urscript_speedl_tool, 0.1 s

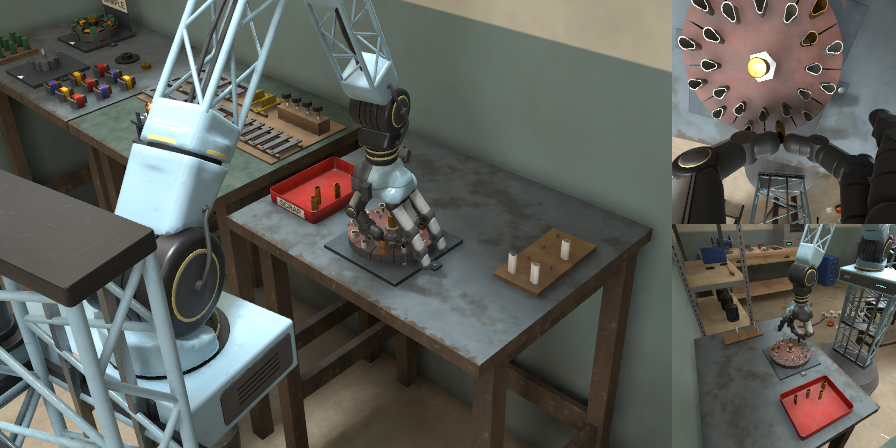R 33 923 1358, 0 100 0, 84 0 -55, 3, tips 0 -17 159, 30 104 172, 0 9 161, -30 103 173. Camera 1814, -4 54 84, 100 7 0

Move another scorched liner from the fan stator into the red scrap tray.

speedl(in_tool([-0.002, 0.000, -0.013, 0.00, 0.00, 0.00]), a=5)
rq_move(254)
set_thumb([0.000, 0.000, 0.000])
set_index([0.000, 0.000, 0.000])
set_middle([0.000, 0.000, 0.000])
set_ring([0.000, 0.000, 0.000])
